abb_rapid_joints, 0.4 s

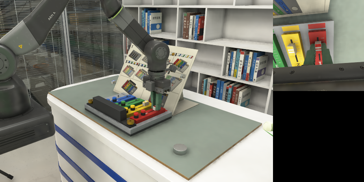R joints 21 55 81 0 44 -21, 540 -254 68, 0 0 -100, 0 -100 0, 13. Torso joints 449. Base. Camera -120 -880 465, 62 70 -34, 75 -67 -1
MoveAbsJ [20.9,54.5,81.0,-0.1,44.4,-20.6], vmax, fine, tool0;
g_MoveTo 13.3;
Set_torso [448.7];
Set_base [0.0,0.0,0.0];

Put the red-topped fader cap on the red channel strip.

MoveAbsJ [20.9,54.7,80.7,0.0,44.8,-20.7], vmax, fine, tool0;
g_MoveTo 28.3;
